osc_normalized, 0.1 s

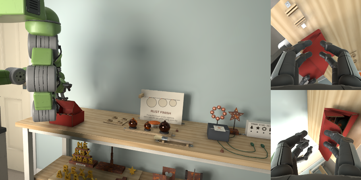R 485 -11 222, 80 15 -59, -58 -11 -81, 44, tips 19 -30 147, 18 30 147, -18 30 146, -18 -30 146. L 570 102 205, 9 -3 -100, 82 -57 9, 20, tips 18 18 146, 18 -18 146, -18 -18 146, -18 18 147. Base. Camera -642 -819 477, 95 28 -16, 29 -96 5

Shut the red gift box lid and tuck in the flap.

[0.000, 0.000, 0.000, 0.000, 0.000, 0.000, 0.31, 0.000, 0.000, 0.000, 0.000, 0.000, 0.000, 0.000, 0.000, 0.000, 0.000, 0.000, 0.000, -0.014, -0.068, -0.021, -0.015, 0.096, -0.205, 0.67, 0.000, 0.000, 0.000, 0.000, 0.000, 0.000, 0.000, 0.000, 0.000, 0.000, 0.000, 0.000, 0.000, 0.000, 0.000]
